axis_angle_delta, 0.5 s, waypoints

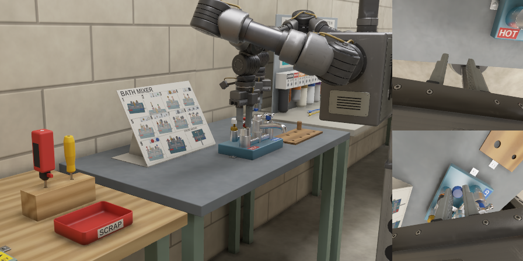R 520 -204 979, 1 0 -100, -80 -60 0, 19. L 401 150 981, 1 0 -100, -24 -97 0, 34. Base. Camera -275 1536 1304, 52 -83 -22, -85 -53 1

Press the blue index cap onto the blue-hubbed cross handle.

right position: -6.9 3.0 2.2; rotation: 0.18 0.82 -0.55 0.9; gripper: 1.1
left position: 0.0 0.0 0.0; rotation: 0.46 -0.84 0.27 0.1
base: 0.0 0.0 0.0
